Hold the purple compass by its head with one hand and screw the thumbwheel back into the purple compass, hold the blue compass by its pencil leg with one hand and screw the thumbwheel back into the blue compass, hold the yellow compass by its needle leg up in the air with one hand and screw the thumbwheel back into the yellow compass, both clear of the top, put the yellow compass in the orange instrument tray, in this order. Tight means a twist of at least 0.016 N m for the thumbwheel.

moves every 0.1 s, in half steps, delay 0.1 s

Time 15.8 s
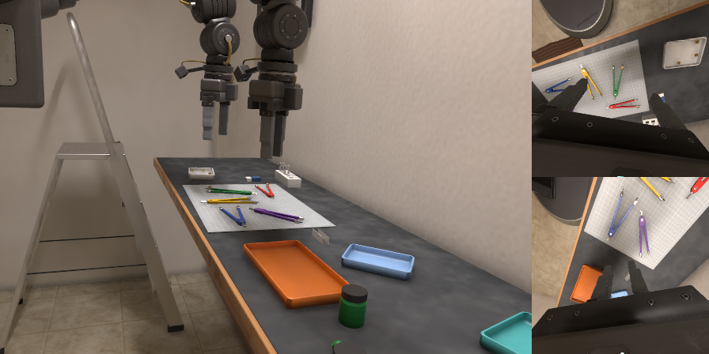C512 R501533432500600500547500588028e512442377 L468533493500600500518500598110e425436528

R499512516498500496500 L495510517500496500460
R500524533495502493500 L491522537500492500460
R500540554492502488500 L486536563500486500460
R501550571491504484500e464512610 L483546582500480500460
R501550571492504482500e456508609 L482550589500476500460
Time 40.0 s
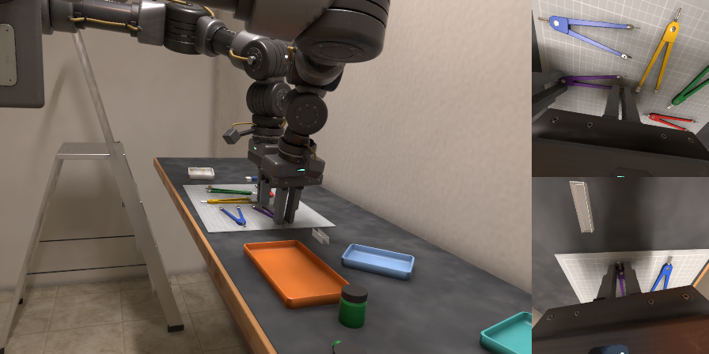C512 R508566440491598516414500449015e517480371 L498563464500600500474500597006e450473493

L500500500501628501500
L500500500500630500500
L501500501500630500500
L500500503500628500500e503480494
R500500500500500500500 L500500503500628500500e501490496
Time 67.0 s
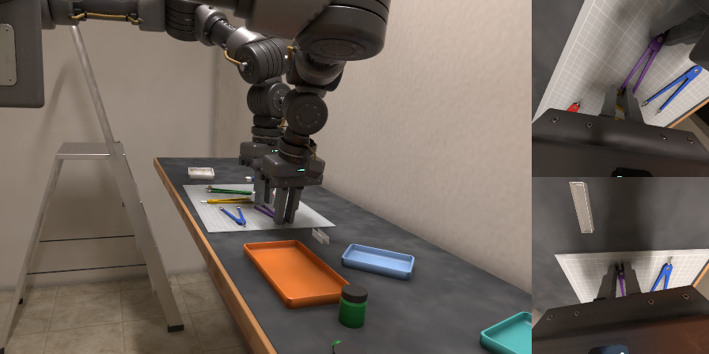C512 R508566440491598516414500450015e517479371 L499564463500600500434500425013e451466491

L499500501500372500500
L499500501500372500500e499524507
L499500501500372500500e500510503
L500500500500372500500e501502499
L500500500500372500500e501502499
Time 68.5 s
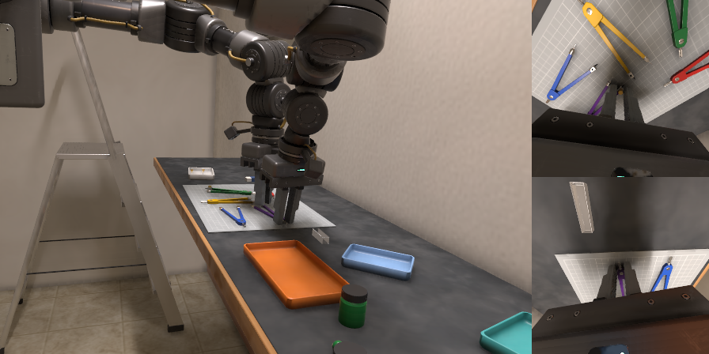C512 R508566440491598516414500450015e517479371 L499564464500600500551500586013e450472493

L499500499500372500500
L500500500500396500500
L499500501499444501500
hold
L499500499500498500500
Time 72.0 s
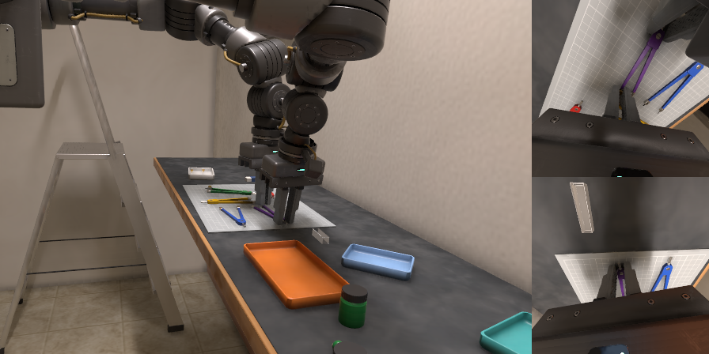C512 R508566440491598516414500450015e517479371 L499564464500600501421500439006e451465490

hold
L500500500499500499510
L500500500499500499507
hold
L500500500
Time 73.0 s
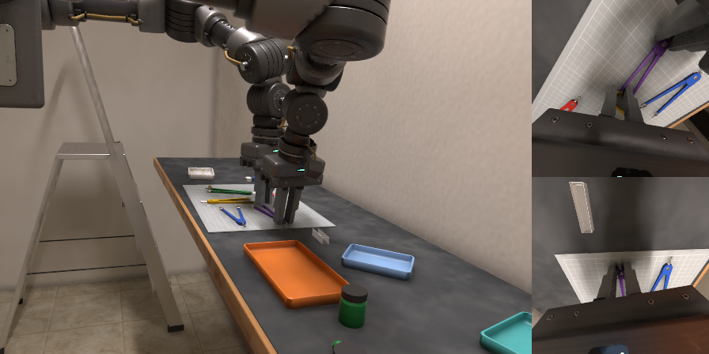C512 R508566440491598516414500450015e517480371 L499564463500600500441500419013e451467491

L499500501500370500500
L500500503500370500500e499518504
L500500500500370500500e500504500
L500500500500372500500e501498499
L499502499501372501500e500502494
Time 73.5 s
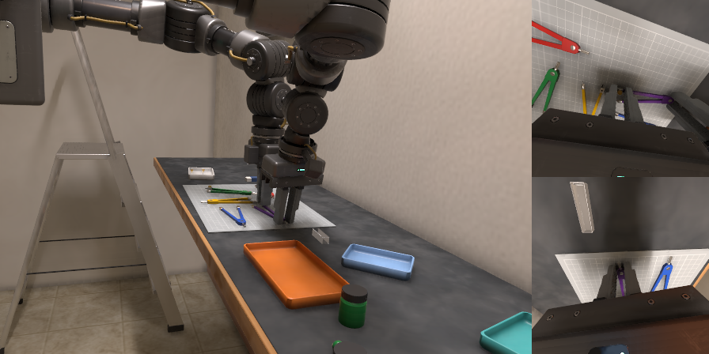C512 R508566440491598516414500450015e517479371 L499564464500600500547500412013e450472493

L500500500500372500500e500500500
L500500500500370500500e497498500
L500498500500370500500e499494499
L500498500500370500500e503498497
L499500499500370500500e501500499
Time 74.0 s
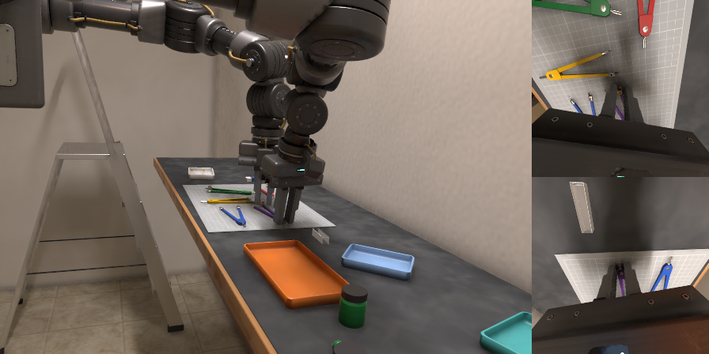C512 R508566440491598516414500450015e517480371 L499564464500600500600500504013e450472493

L499500499500372500500e500504500
L500500500500372500500e499500499
L500500500500370500500e499500499
L500500500500370500500e497502500
L499500499499372499500e502502504
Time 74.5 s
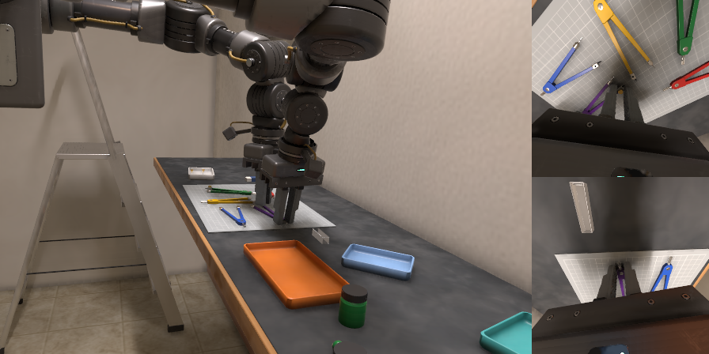C512 R508566440491598516414500450015e517480371 L499564464500600500540500592013e450472492

L500500500499380499500
L500500500500422500500
L499500501499466501500
hold
L500498500500500500500
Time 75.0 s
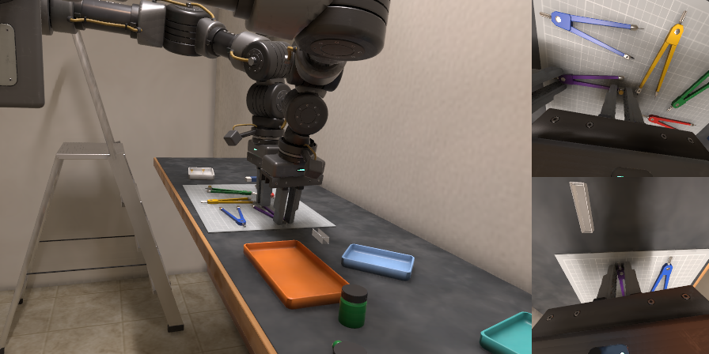C512 R508566440491598516414500450015e517479371 L499564463500600500462500593013e450474493

hold
L500500500500502500486
hold
L499500501500500500500
hold
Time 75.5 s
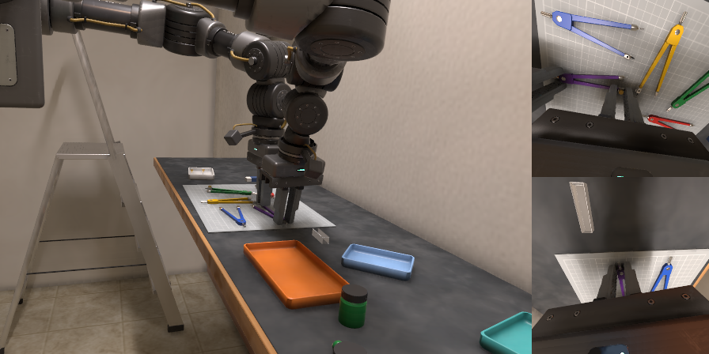C512 R508566440491598516414500450015e517480371 L499564463500600500462500593012e450474493

hold
hold
L500500500500526500500
L500500500500574500500e501480496
L500500500500612500500
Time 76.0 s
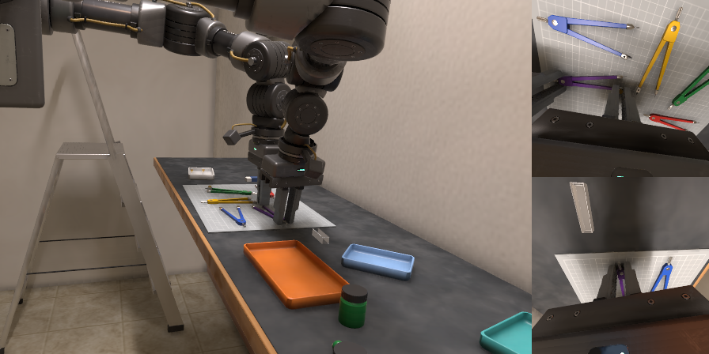C512 R508566440491598516414500450015e517480371 L498564464500600500474500596006e450474493

L500498500500628500500
L500498500500628500500e504466490
L499500501500628500500
L500500503500628500500
L500500503500628500500e501486496
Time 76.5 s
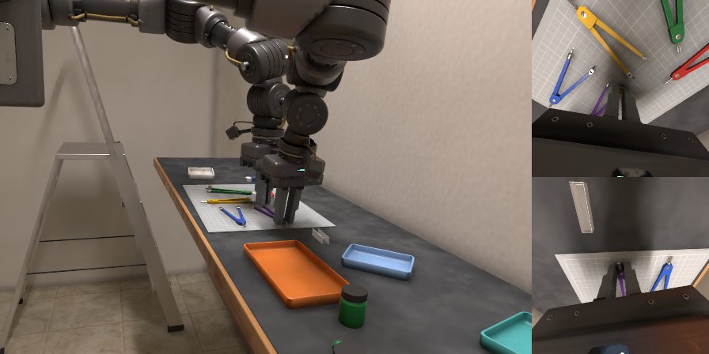C512 R508566440491598516414500450015e517479371 L498564464500600500574500568006e451466491

L501498501500628500500e501500501
L500498500500628500500e500504503
L501500501500628500500e501498499
L500500500500630500500e501498499
L500500500500630500500e501498499
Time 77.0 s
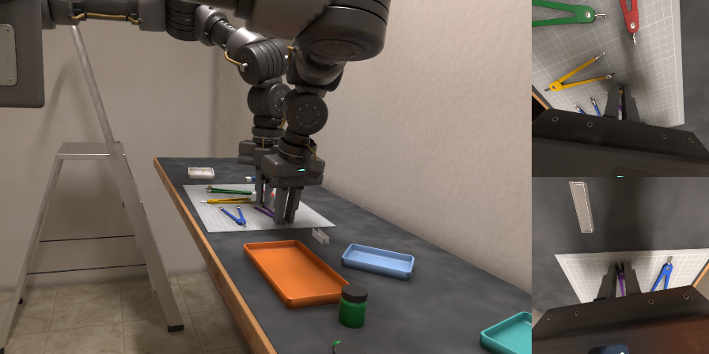C512 R508566440491598516414500450015e517480371 L499564464500600500593500464006e451465490

L500500500500630500500e501500501
L500500500499630499500e499502504
L500500500499630499500e499500504
L500500500500628500500e501500501
L500500497500630500500e503500500
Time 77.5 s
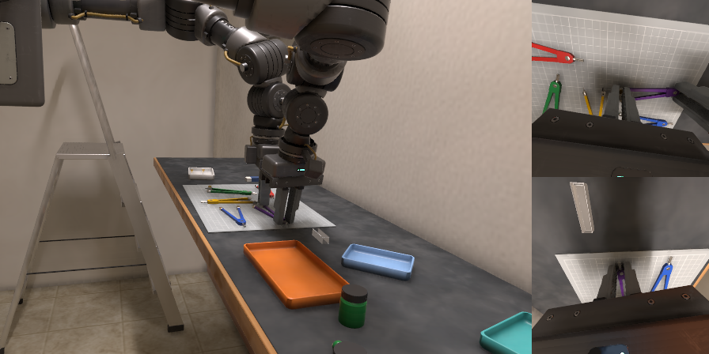C512 R508566440491598516414500450015e517479371 L499564464500600500508500400006e451465490

L500498497500628500500e501502501
L500498497500630500500e501496499
L500500497500602500500
L500500497499556499500
hold
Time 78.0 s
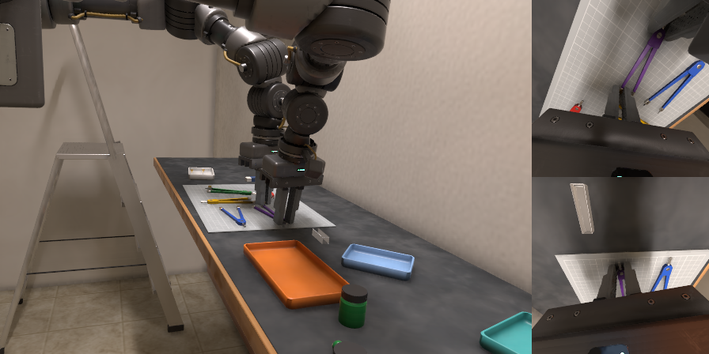C512 R508566439491598516414500450015e517479371 L499564464500600501420500439006e451464489

hold
hold
L500500500500498500510
L500500500500498500507
hold
hold
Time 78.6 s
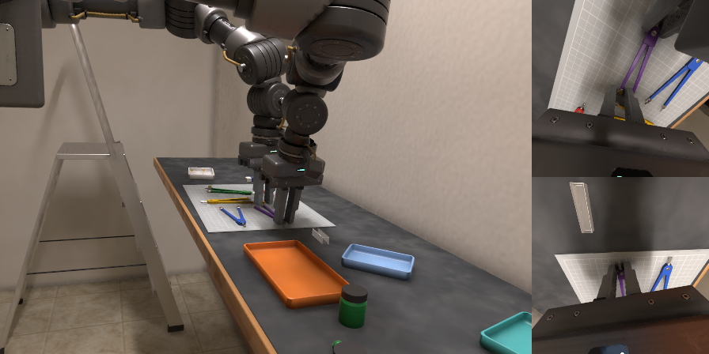C512 R508566440491598516414500450015e517480371 L499564464500600500419500442017e451463490

L499500499500474500500
L500500500500426500500
L500500500500388500500
L500500503500372500500
L500500500500370500500
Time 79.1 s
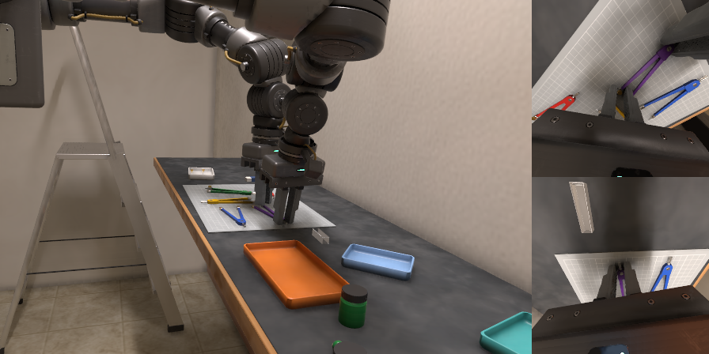C512 R508566440491598516414500450015e517480371 L499564464500600500450500413014e451467491

L499500501500370500500
L500500500500372500500e500516503
L499500501500372500500e497500503
L499500499500370500500e500496500
L499500499500372500500e500498500
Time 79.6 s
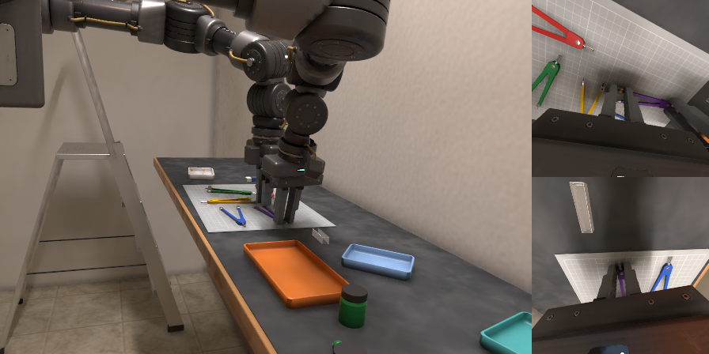C512 R508566440491598516414500450015e517480371 L499564464500600500557500418014e450472493

L500500500500372500500e501498499
L500500500500372500500e500502500
L500500500500372500500e500504500
L500500500500370500500e503496497
L500500500500370500500e503498497
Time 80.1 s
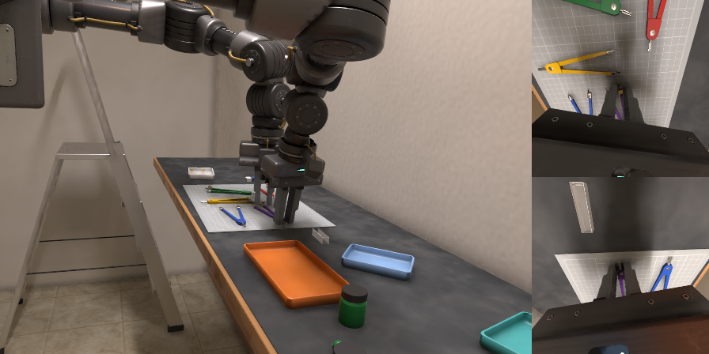C512 R508566440491598516414500450015e517480371 L499564464500600500599500514014e450472493

L499498499500372500500e500502500
L500498500499370501500e500504500
L499500501499370501500e500498500
L500500500500370500500
L499500499500372500500e499516504
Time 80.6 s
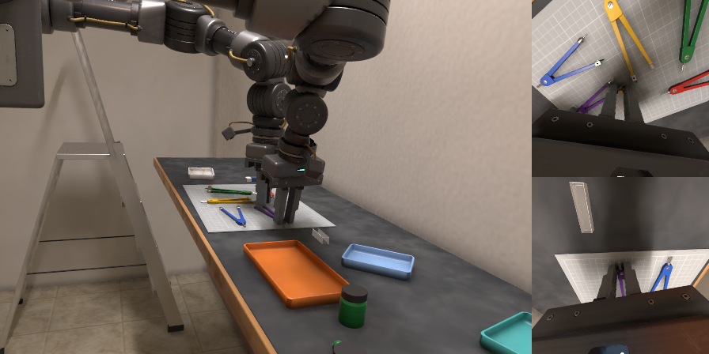C512 R508566440491598516414500450015e517480371 L499564464500600500529500596014e450472493

L499502499500396500500
L500500500500444500500
hold
hold
hold
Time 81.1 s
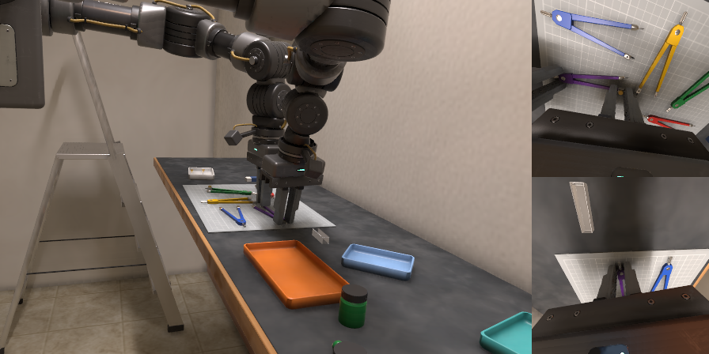C512 R508566440491598516414500450015e517480371 L499564464500600500462500592013e450475493

L499500501500502500486
hold
hold
hold
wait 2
L500500500500526500500
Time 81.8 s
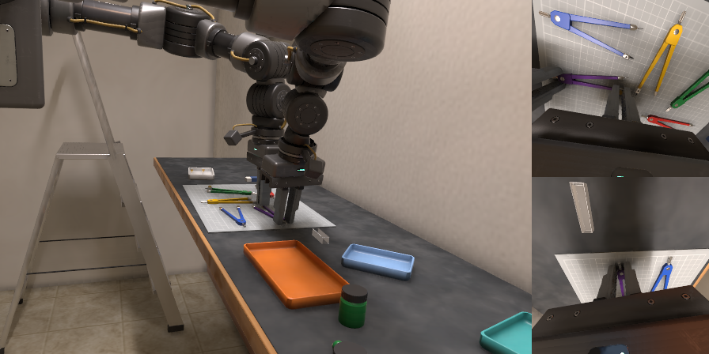C512 R508566440491598516414500450015e517480371 L498564464500600500462500593006e450475493

L500500500500574500500
L500498500500612500500
L500498500500628500500e501468493
L500500500500628500500
L501500501500628500500
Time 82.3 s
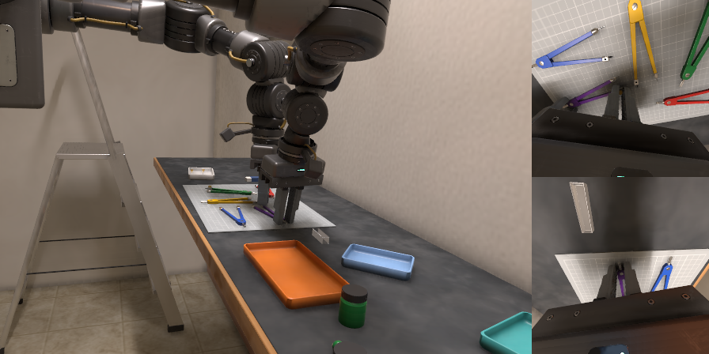C512 R508566440491598516414500450015e517480371 L498564464500600500526500596006e450471493

L501498501499630499500e501462490
L501498501499628499500e501470493
L500498500500630500500e503488497
L500500500500630500500e500504497
L501500499500630500500e503502500
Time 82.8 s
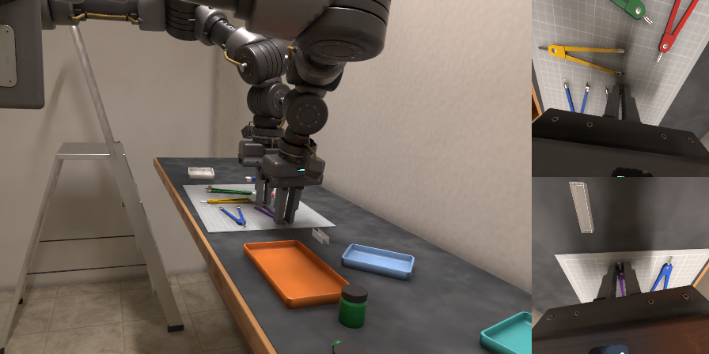C512 R508566440491598516414500450015e517480371 L499564464500600500598500519006e451465491

L501500499500630500500e503498497
L501500499500630500500e503498497
L501500499499628499500e499500499
L501500499499630499500e500498503
L500500500499628499500e499502504
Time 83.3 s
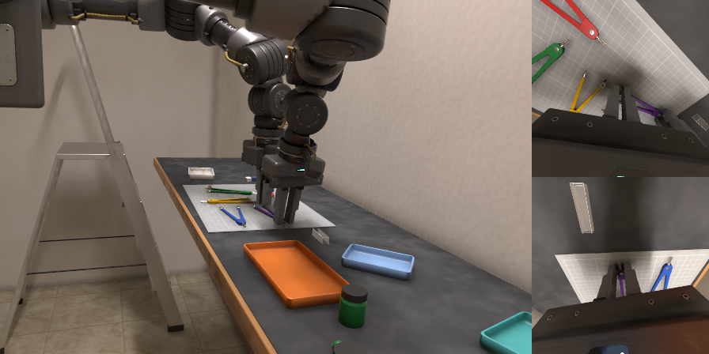C512 R508566439491598516414500450015e517480371 L499564464499600500559500420006e451465490

L501500499500628500500e501504501
L500500497500630500500e501502499
L498500496500632500500e503496500
L500498497499630499500e500492503
L499500499499602499500e499498504
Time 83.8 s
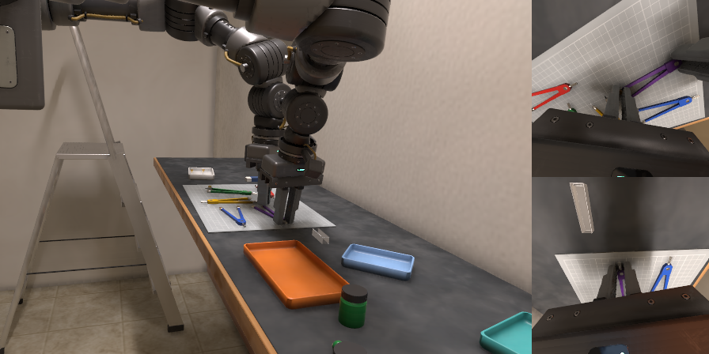C512 R508566439491598516414500450015e517480371 L499564464500600500453500411006e451465490

L500500500500556500500
hold
hold
hold
L500498500499500499510
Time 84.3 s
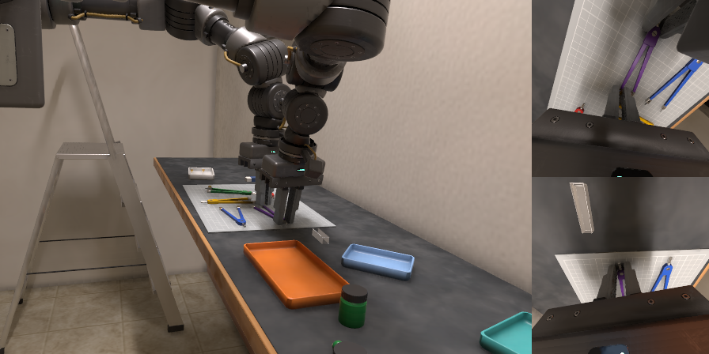C512 R508566440491598516414500450015e517480371 L499564464500600500419500442006e451464489

L500498500499500499507
hold
hold
L500500500500474500500
L500500500500426500500
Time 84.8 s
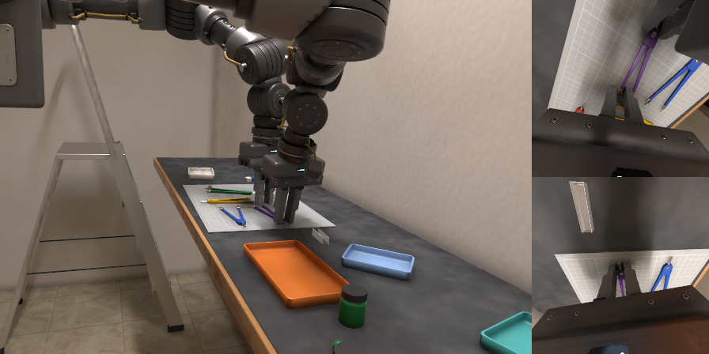C512 R508566440491598516414500450015e517480371 L499564464500600500420500441013e451464490

L500500500500388500500
L499502501500374500500
L499502501500370500500
L499500501500370500500e500522506
L499500501499372501500e500508503
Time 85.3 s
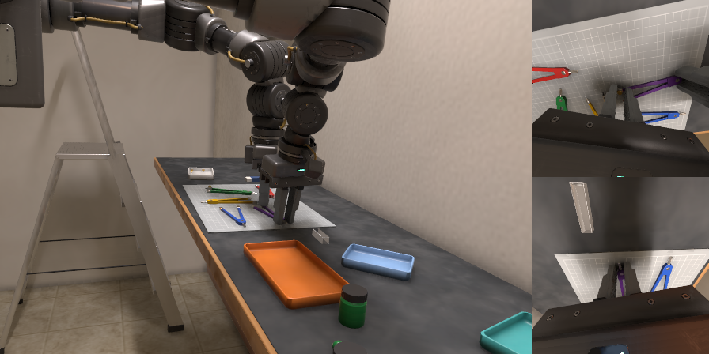C512 R508566440491598516414500450015e517480371 L499564464500600500504500400013e450471493

L500500500500372500500e501502499
L499500499500372500500e504502498
L499498499500370500500e500498500
L497500500500370500500e503500500
L499500501500370500500e503502500
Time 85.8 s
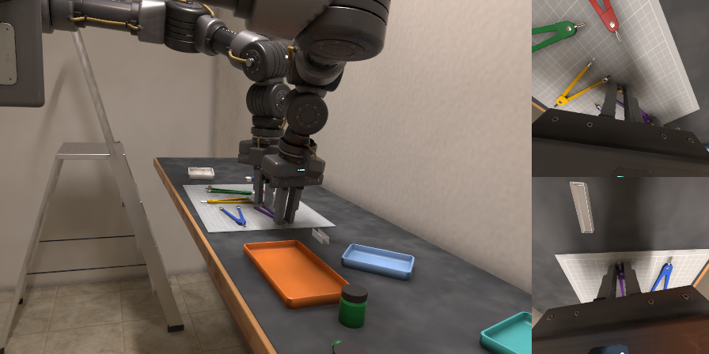C512 R508566440491598516414500450015e517480371 L499564464500600500592500460013e450472493

L500500500499370501500e501502499
L500498500499372501500e501498499
L500498500500370500500e501496499
L499500499500372500500e503502500
L499500499500372500500e504502498
